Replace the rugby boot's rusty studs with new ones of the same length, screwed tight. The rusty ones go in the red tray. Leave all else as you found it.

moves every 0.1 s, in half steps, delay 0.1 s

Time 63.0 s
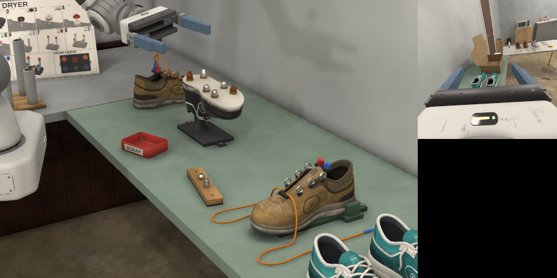C523 R491587571573507432432511428110e381518615

hold
R500504500
R500512500e500512500
R500524500e497526501
R500534500e497538501
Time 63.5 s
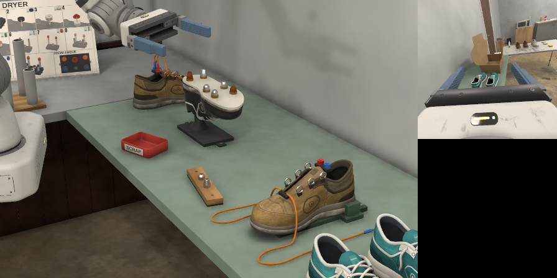C523 R491590571573507432432511428110e382521615

R500544500e503542499
R500554500e510544499
R500550500e507542500
R500542500e500540500
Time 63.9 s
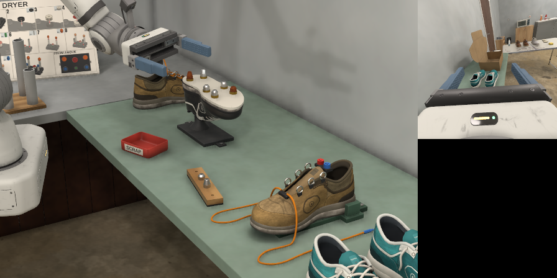C523 R491601571573507432432511428110e383530615

R500538500e498540499
R500540500e500540500
R500538500e497540501
R500538500e497540501
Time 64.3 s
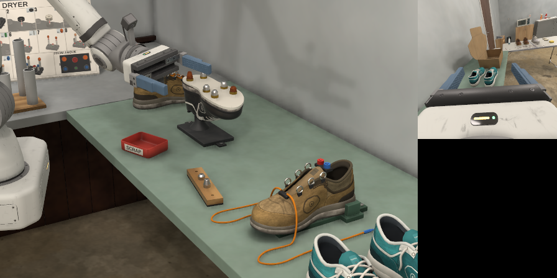C523 R491609571573507432432511428110e383537615

R500540500e498540499
R500540500e500542500
R500542500e500542500
R498540499e500542500
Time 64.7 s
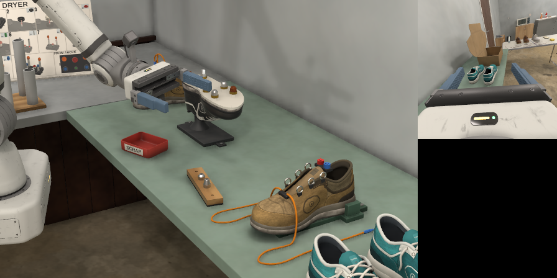C523 R491617571573507432432511428110e383546615

R500540500e497540501
R500540500e500542500
R500538500e497542501
R500530500e490540501
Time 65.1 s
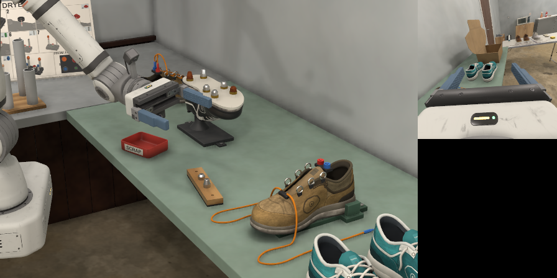C523 R491626571573507432432511428110e383555615

R500518500e490528501
hold
hold
R499502521510496499460
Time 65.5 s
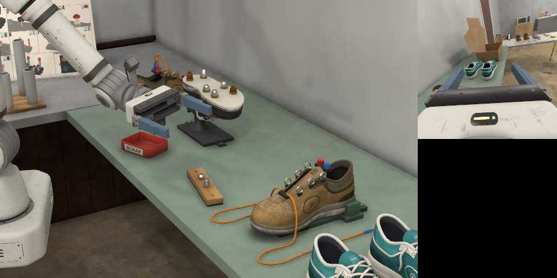C523 R491629571573507432432511428110e381561615

R501504543519490495460
R500502561526488495460
R502504569533486497460
R503502575535486496460
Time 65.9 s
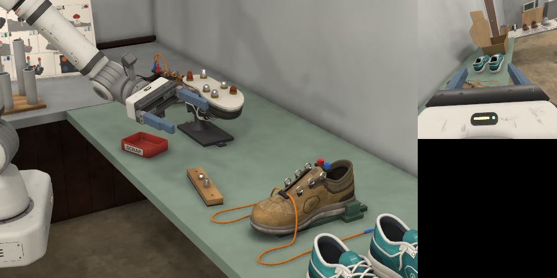C523 R491630583579517440438527426084e374560615

R503502575534486498460
R502504577533486499460
R501502578535486500462
R501502578537488502500
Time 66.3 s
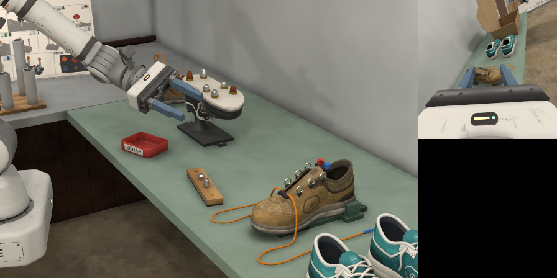C523 R492631598584528453445544429052e368560615

R501502578536488503500
R502504581535488505500
R502502581535490508500
R501502583535492508500
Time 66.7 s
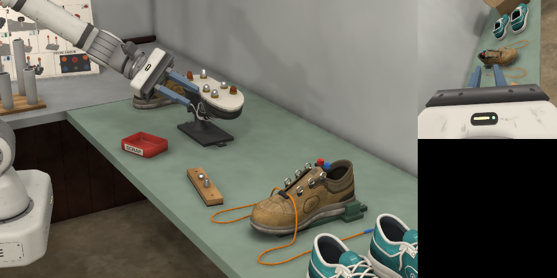C523 R492631616586541469449561439028e364561613

R500502584534492509500
R500502584535492512500
R498502586535492515500
R497502588534494517500
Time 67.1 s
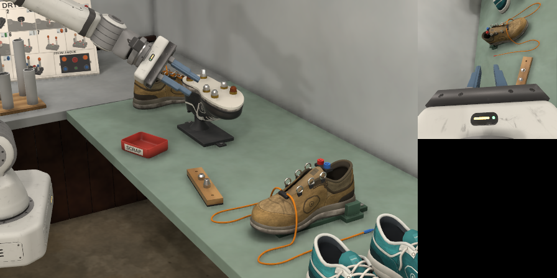C523 R492632634583554486447571454028e364561612

R497502588533496516500
R497502588532498517500
R496504589531500522500
R497502592530500523500
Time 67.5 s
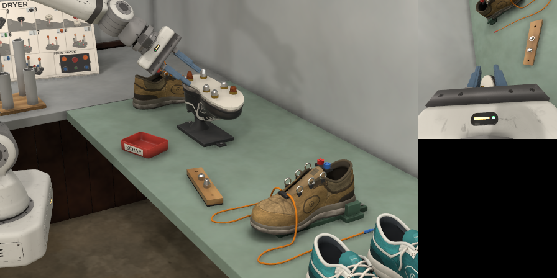C523 R491632656574567504436572472028e369560614

R496502594529502525500
R494502593528504527500
R494502593525504527500
R494502593523506528500
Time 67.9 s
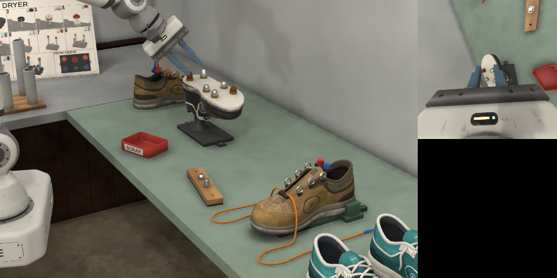C523 R490632674562577515424564486028e376560617

R494502593522510530500
R495502588519512530500
R494502581517514529500
R495502572513518529500
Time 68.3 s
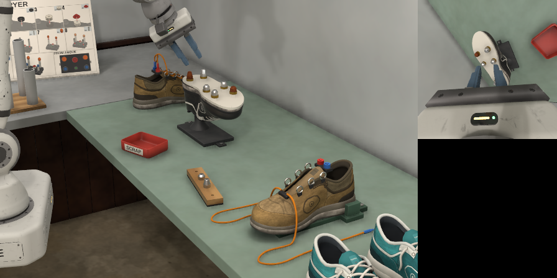C523 R489633696544587523410544503028e389562627

R497500566510522530500
R497502562506524528500
R499504556503524525500
R497504550501526524500
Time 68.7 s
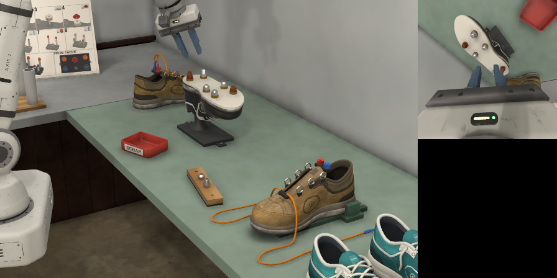C523 R488633708530593522405527519028e397565635

R499502544500528523500
R499502539498528522500
R498504537496530521500
R500504535493530519500
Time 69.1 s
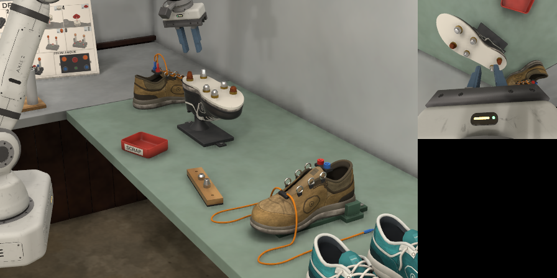C523 R488634718516598515409509542028e409572647

R499502532491530518500
R499504532491532518500
R500506531491532515500
R501514529491530515500
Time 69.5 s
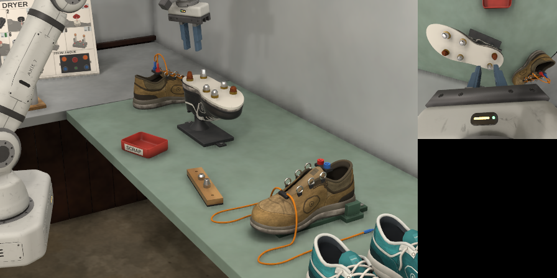C523 R487635725506600505421501562028e417581657

R500524526490526513500
R499528516494516506500
R497522508499506502500
R498510499
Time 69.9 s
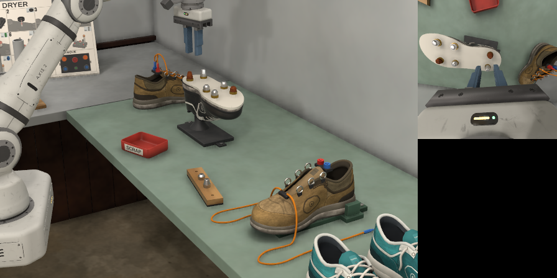C523 R487640729500600500430500571028e421587663

hold
hold
hold
hold
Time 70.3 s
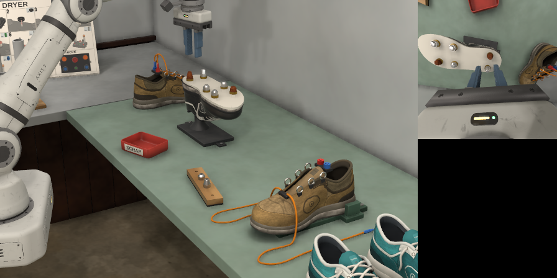C523 R487640729500600500430500571028e422587663

hold
R494516501500512500500
R490534501500524500500
R486544500500532500500
R486544500500534500500
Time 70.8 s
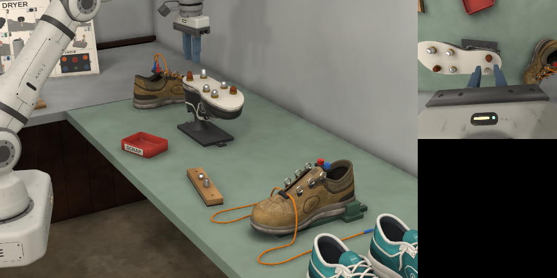C523 R486645729500600500439500579028e421586662

R488540500500534500500
R496536500500534500500
R498528499500530500500
R500522500500524500500
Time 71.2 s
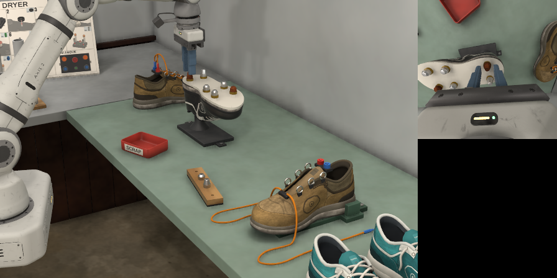C523 R484655729500600500463500593028e420585662

R500514500500516500500
R498508499500510500500
R500504500
hold
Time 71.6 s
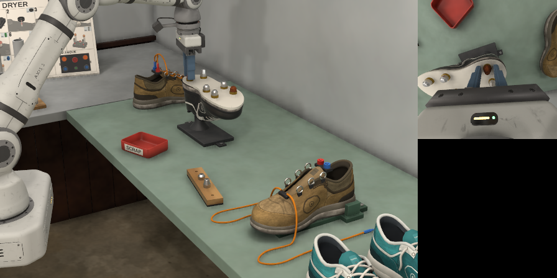C523 R484657729500600500471500596028e420585662

hold
hold
R498498499500484500472
R498498499500466500500
R498498499500438500500
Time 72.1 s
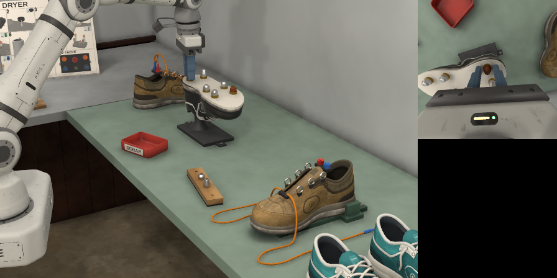C523 R484657729500600500463500593025e420585662

R500498500500412500500
R500498500500402500500
R499498502500400500500
R499498502500398500500
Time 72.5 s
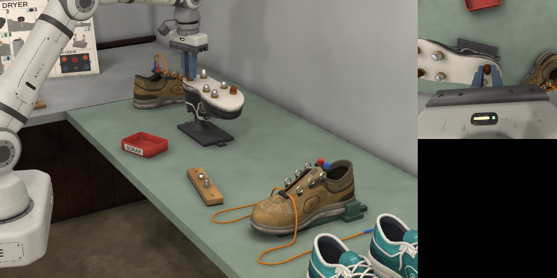C523 R484657729500600500421500561016e420585662

R499496502500398500500
R499494502500400500500
R497494501500400500500
R496494502500398500500
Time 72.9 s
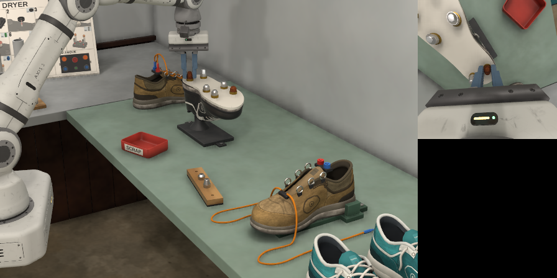C523 R484657729500600500402500480016e420585662

R496494502500398500500
R496494502500400500500
R496494502500400500500
R494494501500398500500
